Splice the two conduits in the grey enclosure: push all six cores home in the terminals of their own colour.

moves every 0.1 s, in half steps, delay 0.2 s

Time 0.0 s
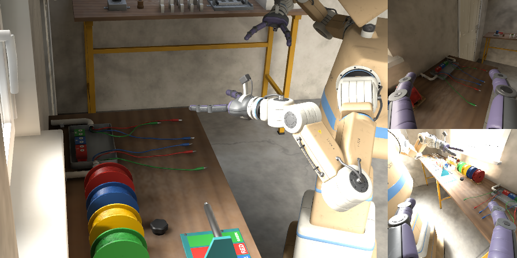C530 R571689743469532410406502533126t500426646i500574647e639697814 L520691627430522568570501571126t500575646i500426647e598704544

R502498500 L502498500
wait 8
R504498499503498506500t500501500i500499500 L504496499
R504498499512486539500t500512500i500488500 L504490499
R504498499523474571500 L504486499e499480492
R502498500530470588500t500511499i500489499 L502484500e500474490
R502496500531468592500t500507499i500490499 L502484500e500474490
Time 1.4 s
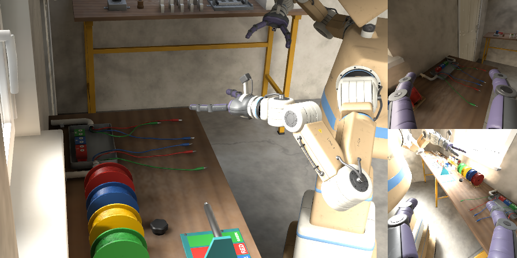C530 R571689743469532410406475523112t500435647i500564647e640697814 L520690627430522568570501571126t500575646i500426647e597703543

R504498499533466594500t500506500i500489500 L502482498e499474492
R502498500533468594500t500505500i500488500 L502482500e499476492
R502498500531468594500t500506500i500488498 L502482500e497476494
R504498499531466594500t500507500i500488494 L504482499e499478494
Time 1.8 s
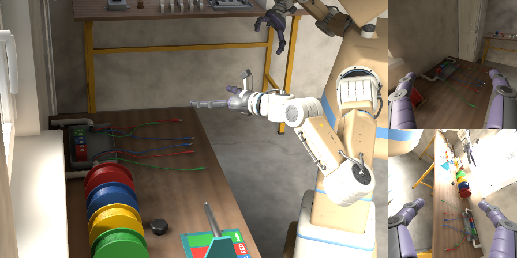C530 R571689743469532410441420492092t500443646i500552647e641694815 L520687627430522568570501571126t500575646i500426647e597697541

R504498499533468592500t500508500i500487489 L504484499e499480494
R502496500533468592500t500508500i500487486 L504482499e499478494
R502496500531468592500t500508497i500489490 L502482500e499480494
R502498500531466594500t500508493i500490494 L502482500e497480496
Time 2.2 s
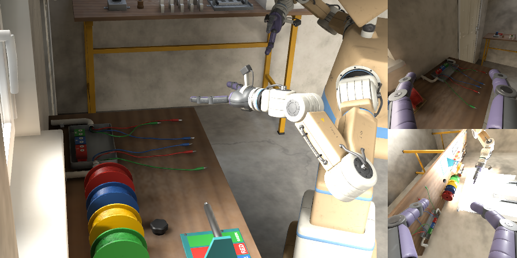C530 R571689743469532410498406467069t500451646i500537639e642693815 L520685627430522568570501571126t500575646i500426647e597694540

R504498499533468592500t500508490i500490498 L502484500e496482499
R504498501530470588500t500512487i500494499 L502484500e497486496
R502498500519480558500t500511491i500495500 Le498488498
R502498500t500509494i500496500 L504494499
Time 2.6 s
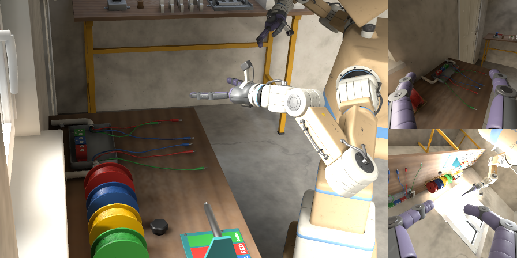C530 R571689743469532410563436456045t500462638i500524631e644691816 L520681627430522568570501571126t500575646i500426647e597690540

Rt500506498
Rt500505499
Rt500506500
Rt500505500i500497499
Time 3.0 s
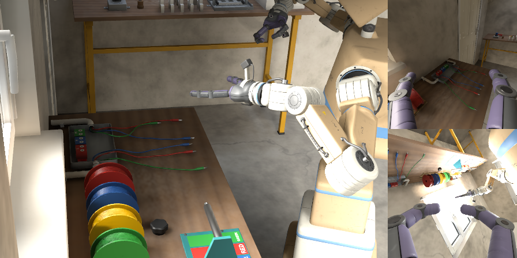C530 R571689743469531410576451457030t500474630i500520631e644691816 L520681627430522568570501571126t500575646i500426647e597689539

R504496499t500508497i500490495 L504496499
R506496499t500501499i500497499
Rt500505498i500492497 L504496499
Rt500498502i500506503
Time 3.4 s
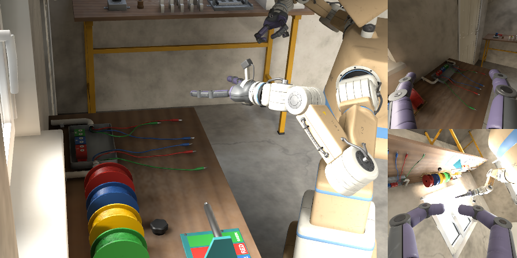C530 R571689743469532410576451457015t500482628i500514628e644691816 L520680627430522568570501571126t500575646i500426647e597689539

hold
hold
R502498500500500502500i500503501
R500502498505500505500
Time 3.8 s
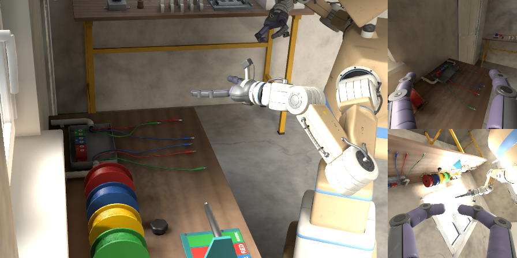C530 R571689743469532410576451457021t500480630i500518630e644691816 L520680627430522568570501571126t500575646i500426647e597689539

R495508495510498511500
R489514492517496518500e486494498
R482522491524496526500e484486501
R476530490532494535500e480480501
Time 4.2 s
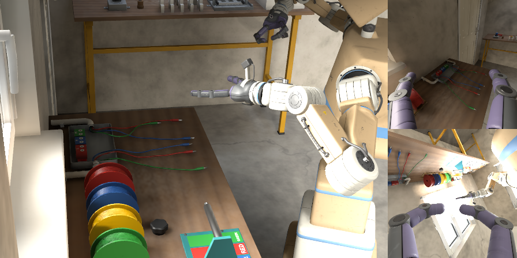C530 R570690743468534412578457455023t500480630i500519631e643691816 L520680627430522568570501571126t500575646i500426647e597689539

R474536490541490540500e478476499
R471540495550488545500e473474498
R468544501559484551500e471466498
R467546511565480554500e475460498
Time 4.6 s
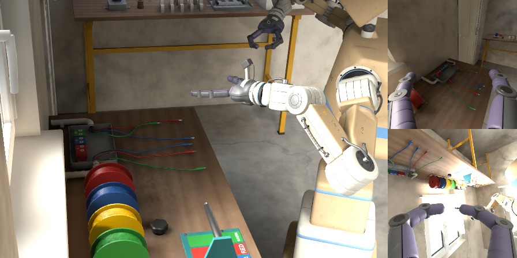C530 R564698741463547420588491454023t500480630i500519631e640687816 L520680627430522568570501571126t500575646i500426647e597689539

R467546523576476557500e477454496
R467542538582472556500e477450496 L504496499
R469538549588468555500e481450493
R472528563593466550500e485444492
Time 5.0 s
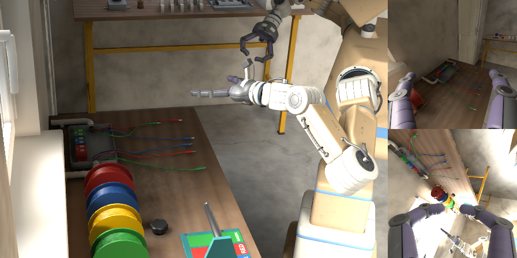C530 R557708745452564441587544477023t500480630i500519631e634679816 L520680627430522568570501571126t500575646i500426647e597689539

R475518575596466545500e491442491
R479506586597468539500e496442490
R484494590594470532500e503444491
R490484591591472526500e507448491
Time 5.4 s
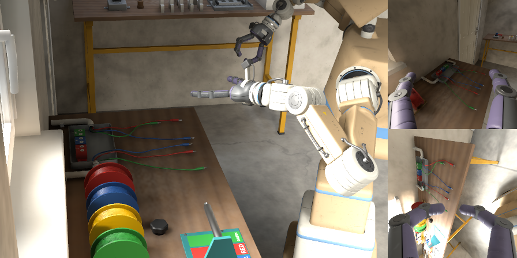C530 R549714762436574479561566543023t500480630i500519631e632665814 L520680627430522568570501571126t500575646i500426647e597689539

R496476588586474519500e509454491
R501472583579480514500e511456490
R504470574570484509500e511462490
R505470560558488505500e507470491
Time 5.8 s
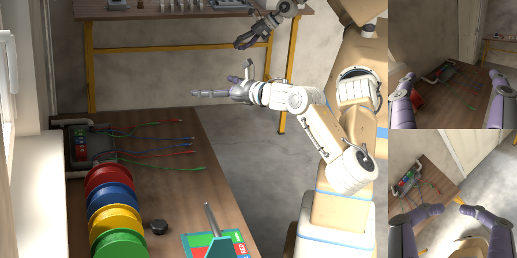C530 R547711779427568507543537582023t500480630i500519631e634658813 L520680627430522568570501571126t500575646i500426647e597689539

R506474548545492503500e507476493
R507480533533494503500e507482495
R505490517518498501500
R503494508
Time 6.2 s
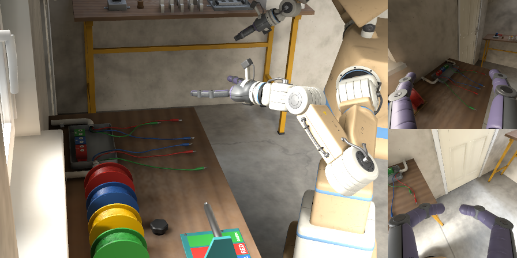C530 R548705792423558526534503594023t500480630i500519631e637651812 L520680627430522568570501571126t500575646i500426647e597689539

hold
hold
hold
B502502504
B508506516
